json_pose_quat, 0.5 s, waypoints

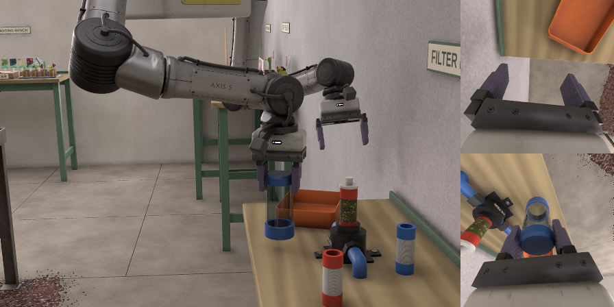R 443 -202 134, -1 0 -100, -89 -45 1, 51. L 352 173 142, 31 -24 -92, -78 -61 -10, 94. Camera 1117 -1081 445, -66 72 -22, 74 67 -2
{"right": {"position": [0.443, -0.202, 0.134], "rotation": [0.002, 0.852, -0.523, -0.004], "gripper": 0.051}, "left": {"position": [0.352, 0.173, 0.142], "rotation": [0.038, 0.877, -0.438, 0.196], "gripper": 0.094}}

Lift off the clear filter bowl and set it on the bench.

{"right": {"position": [0.443, -0.203, 0.103], "rotation": [0.001, 0.843, -0.537, -0.001], "gripper": 0.076}, "left": {"rotation": [0.038, 0.877, -0.437, 0.196]}}
